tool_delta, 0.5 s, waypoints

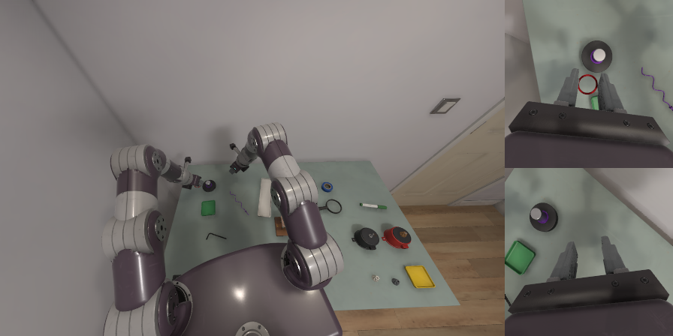R -98 735 587, -39 87 30, 61 0 79, 42. L -293 749 504, 10 90 41, 97 0 -23, 34. Base. Camera 865, 0 78 63, 100 0 0

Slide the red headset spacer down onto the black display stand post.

R448546466493504512500 L542522554497501507490 B500500500
